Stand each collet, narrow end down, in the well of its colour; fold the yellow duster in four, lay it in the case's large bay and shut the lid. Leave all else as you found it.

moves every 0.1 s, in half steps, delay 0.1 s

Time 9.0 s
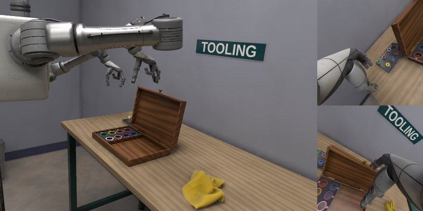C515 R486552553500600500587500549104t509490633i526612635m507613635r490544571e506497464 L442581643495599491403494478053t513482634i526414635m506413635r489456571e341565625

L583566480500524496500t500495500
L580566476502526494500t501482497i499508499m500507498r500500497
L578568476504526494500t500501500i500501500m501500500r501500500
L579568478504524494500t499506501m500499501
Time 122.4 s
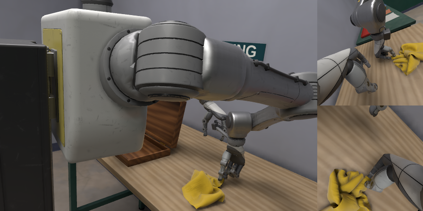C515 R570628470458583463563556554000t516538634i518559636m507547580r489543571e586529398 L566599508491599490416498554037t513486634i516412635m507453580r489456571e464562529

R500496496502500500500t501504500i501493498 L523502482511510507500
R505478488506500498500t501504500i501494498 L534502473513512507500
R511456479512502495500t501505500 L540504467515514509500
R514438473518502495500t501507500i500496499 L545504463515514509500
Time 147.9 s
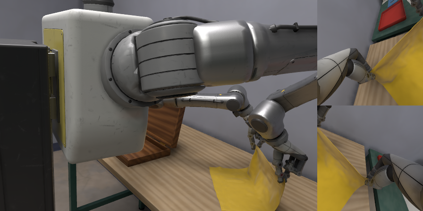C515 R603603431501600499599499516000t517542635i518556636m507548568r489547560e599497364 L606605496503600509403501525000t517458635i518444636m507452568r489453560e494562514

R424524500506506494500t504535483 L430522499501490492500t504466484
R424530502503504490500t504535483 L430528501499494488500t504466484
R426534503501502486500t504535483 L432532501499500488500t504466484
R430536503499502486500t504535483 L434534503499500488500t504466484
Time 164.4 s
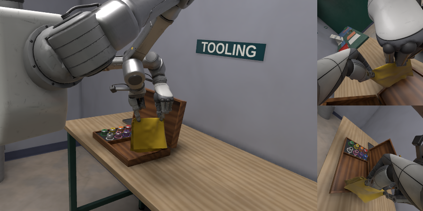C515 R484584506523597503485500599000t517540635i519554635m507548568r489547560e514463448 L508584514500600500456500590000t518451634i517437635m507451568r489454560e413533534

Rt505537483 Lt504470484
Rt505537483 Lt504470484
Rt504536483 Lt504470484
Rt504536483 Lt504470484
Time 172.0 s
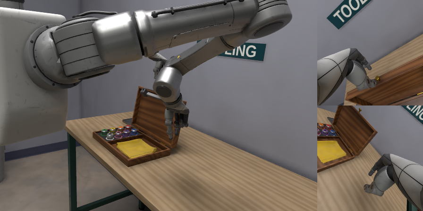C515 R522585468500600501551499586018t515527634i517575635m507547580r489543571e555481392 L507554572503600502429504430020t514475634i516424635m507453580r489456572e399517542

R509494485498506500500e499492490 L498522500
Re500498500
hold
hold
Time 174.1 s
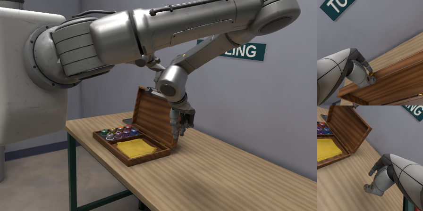C515 R524584466500600500554500584018t515527634i517575635m507547580r489543571e555480391 L507565572502600502430503429006t516465634i517434636m507453580r489456572e399523542

Lt500494498i501507498r500500499
Lt501488496i502513495m500500497r500500497
Lt502482494i503516493
Lt502482494m500500496r500500497
Lt502482494i503517494m500500497r500500497
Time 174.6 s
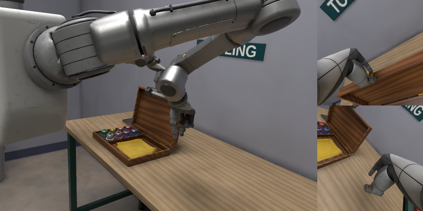C515 R524584466500600500554500584018t515527634i517575635m507547580r489543571e555480391 L507565572502600502430503429005t516465634i517436635m507453577r489456569e399523542

Lt502482494m500500497r500500497
Lt502482494m500500497r500500497
Lt502482494m500500497r500499497
Lt502482494m500500497r500499497
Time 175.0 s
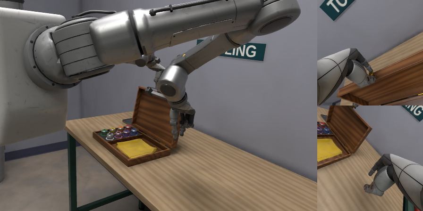C515 R524584466500600500554500584018t515527634i517575635m507547580r489543571e555480391 L507565572502600502430503429005t516465634i518436635m507452573r489456565e399523542

Lt502482494m500500497r500499497
L489496493502502498500t502482494m500500497r500499497
L474492480505502492500t502482494m500499497
L455488465509500487500t502482494r500499499
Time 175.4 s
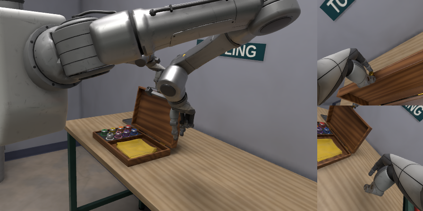C515 R524584466500600500554500584018t515527634i517575635m507547580r489543571e555480391 L506565571503600503430504429005t516465634i518436635m507452569r489454561e395524543

L436488451513500483500t502482494e417524512
L424494441514500479500t502482494e402532509
L419500438516500477500t502483494e402538503
L419504438516502479500t502483494
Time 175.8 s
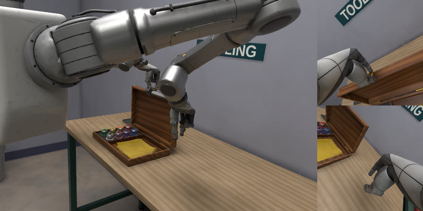C515 R524584466500600500554500584018t515527634i517575635m507547580r489543571e555480391 L492564561519597515432524430004t516464634i518436635m507451568r489454560e376530545

L421512438516502479500
L423520439514500479500
L423526439514500479500
L426532441516500479500e419560468
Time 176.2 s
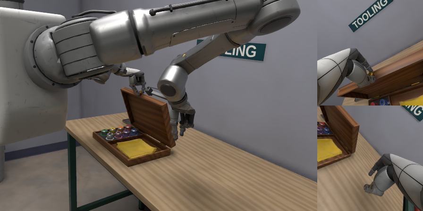C515 R524584466500600500554500584018t515527634i517575635m507547580r489543571e555480391 L478567550532592525436540434004t516464634i518437635m507451568r489454560e357543541

L430538445516500479500
L436542449514502479500
L441546454515502481500
L445550456515500481500e436560447
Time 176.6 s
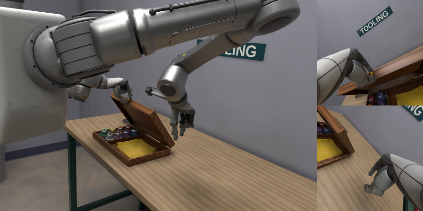C515 R524584466500600500554500584018t515527634i517575635m507547580r489543571e555480391 L465576541545582534444556440004t516464634i518437635m507451568r489454560e341556531

L449552460515500481500e442554444
L453556461515500481500e446552442
L455560465515500481500e452548441
L460564469515500481500e458544443
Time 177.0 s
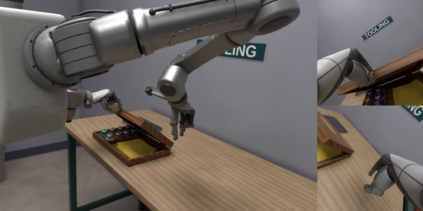C515 R524584466500600500554500584018t515527634i517575635m507547580r489543571e555480391 L456588533556571543452569446004t516464634i518437635m507451568r489454560e329567519

L464568471515500481500e468540446
L466572474513500481500e479534453
L470576476513502483500e489530463
L476572480513502483500e502530470
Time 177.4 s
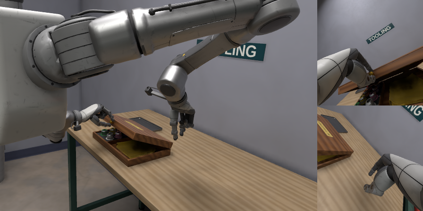C515 R524584466500600500554500584018t515527634i517575635m507547580r489543571e555480391 L449602528565558549463580454003t516464634i518437635m507451568r489454560e324575508

L483562485511500485500e511528479
L487548489509500489500
L491538493508500493500i501514495
L496526494506500494500
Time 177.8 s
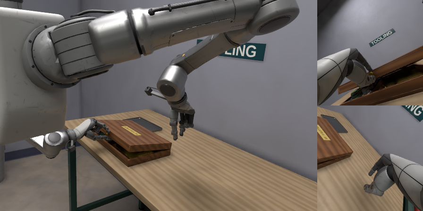C515 R524584466500600500554500584018t515527634i517575635m507547580r489543571e555480391 L446615526570546554472588461004t516464634i517438635m507451568r489454560e325580505

L496520496
L496514496502500498500
L498512496502500498500
L498510496
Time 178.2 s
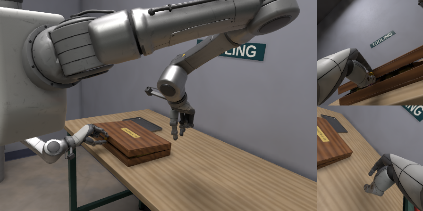C515 R524584466500600500554500584018t515527634i517575635m507547580r489543571e555480391 L446619525572543555474589463004t516464634i517438635m507451568r489454560e327582503

L498506498500500498500
L498506498
L498506498502500500500
L498504498
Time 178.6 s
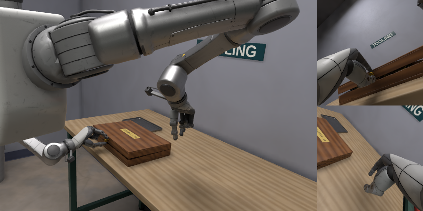C515 R524584466500600500554500584018t515527634i517575635m507547580r489543571e555480391 L445621525573542555476590464004t516464634i517438635m507451568r489454560e328583503

L498504498
L500504498500500498500
hold
L500498498
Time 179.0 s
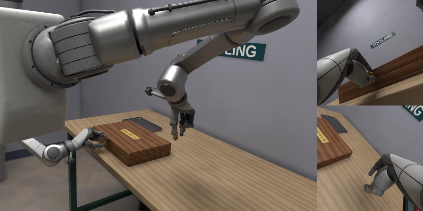C515 R524584466500600500554500584018t515527634i517575635m507547580r489543571e555480391 L445622525573540555477591465004t516464634i517438635m507451568r489454560e329583503

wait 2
L498500498t502490497i501507497
L498500496t500499500i500501500
L496500494t500501500i500499500
L491498493
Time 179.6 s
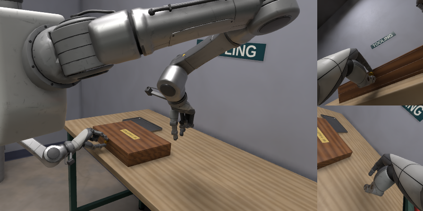C515 R524584466500600500554500584018t515527634i517575635m507547580r489543571e555480391 L445622525573540555477591465006t516465634i517436635m507451568r489454560e328583502

L479494486t500501500
L464490479t500502500i500501499
L447478488t499505500i499498499
L436466507t499508500i499491500m500502504r500502505
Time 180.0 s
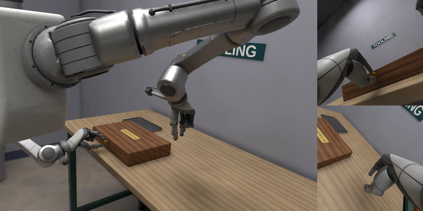C515 R524584466500600500554500584018t515527634i517575635m507547580r489543571e555480391 L438620522573541555476590464008t516468634i517435635m507451568r489454560e322580501

L434456527t498510500i499488501m500503505r500503507
L435456537t499507500i500490501m500500506r500502507
L446462532m500500504r500501505
L462470523m499499507r500500504
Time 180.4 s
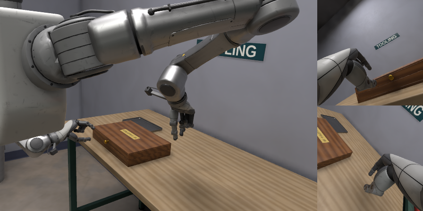C515 R524584466500600500554500584018t515527634i517575635m507547580r489543571e555480391 L424611529573541555476590464023t514477634i516422636m507453575r489457569e311568505

L481482511
Lm500500502
Lm500500501
Lm500500501
hold
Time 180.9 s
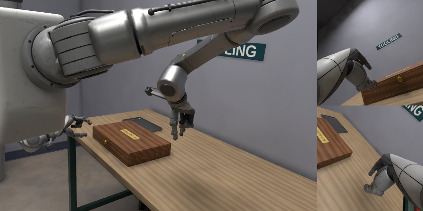C515 R524584466500600500554500584018t515527634i517575635m507547580r489543571e555480391 L423609530573541555477591465024t514477634i517421636m507453580r489457571e309565505

hold
L500500498
hold
hold
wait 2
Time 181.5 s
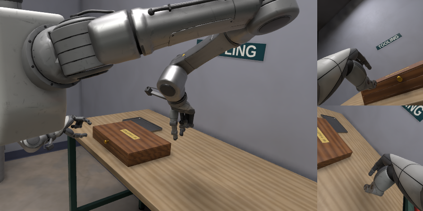C515 R524584466500600500554500584018t515527634i517575635m507547580r489543571e555480391 L423610530573541555476591465024t514477634i517421636m507453580r489457571e310565505

hold
hold
hold
hold
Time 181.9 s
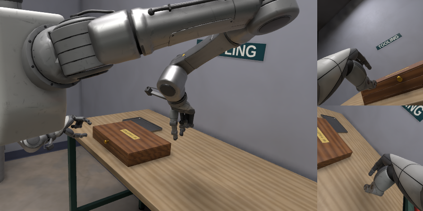C515 R524584466500600500554500584018t515527634i517575635m507547580r489543571e555480391 L423610530573540555477591465024t514477634i517421636m507453580r489457571e310565505

hold
hold
hold
hold
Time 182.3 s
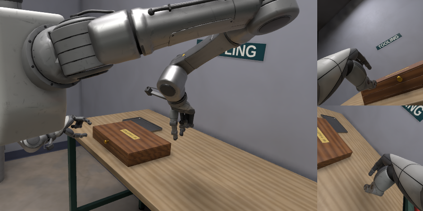C515 R524584466500600500554500584018t515527634i517575635m507547580r489543571e555480391 L423610530573540555477591465024t514477634i517421636m507453580r489457571e310565505

done
